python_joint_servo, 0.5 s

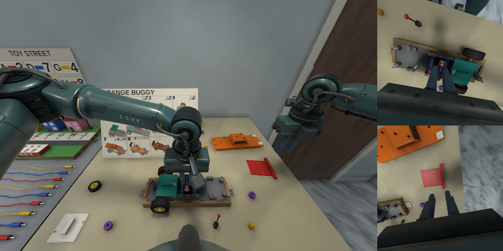R joints 109 66 -100 109 -81 94 41, 420 -318 133, 1 0 -100, 2 -100 0, 25. L joints 106 17 -101 114 -79 78 -84, 336 5 83, 0 1 -100, -2 100 1, 13. Torso joints 276. Base. Head 0 35. Camera 118 -1 441, 82 0 -57, 0 -100 0
right.servo_j([1.907, 1.160, -1.750, 1.908, -1.410, 1.644, 0.722])
right.gripper.move(0.025)
left.servo_j([1.849, 0.289, -1.769, 1.996, -1.371, 1.367, -1.461])
left.gripper.move(0.013)
torso.move(0.276)
base.move(0.000, 0.000, 0.000)
head.move(0.001, 0.610)

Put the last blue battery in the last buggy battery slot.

left.servo_j([1.826, 0.276, -1.785, 1.984, -1.395, 1.351, -1.470])
left.gripper.move(0.007)
head.move(0.004, 0.610)
